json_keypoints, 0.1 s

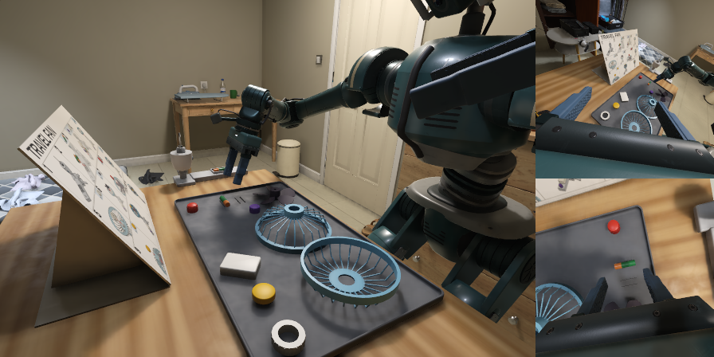R 459 -253 83, 33 4 -94, 12 -99 0, 63. L 412 286 348, 51 -74 -44, -79 -60 9, 110. Base. Camera 632 473 362, -33 -87 -36, -94 35 2
{"right": {"points": [419.2, -258.0, 196.4, 454.0, -212.2, 83.2, 463.8, -294.5, 83.3]}, "left": {"points": [350.4, 374.5, 400.3, 360.3, 246.6, 353.5, 463.5, 324.8, 342.1]}, "base": [0.0, 0.0, 0.000]}

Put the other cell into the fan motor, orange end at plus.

{"right": {"points": [425.1, -257.3, 180.5, 459.8, -211.5, 67.3, 469.6, -293.9, 67.4]}, "left": {"points": [350.6, 374.2, 400.2, 360.4, 246.3, 353.5, 463.6, 324.5, 342.0]}, "base": [-0.1, 0.0, 0.000]}
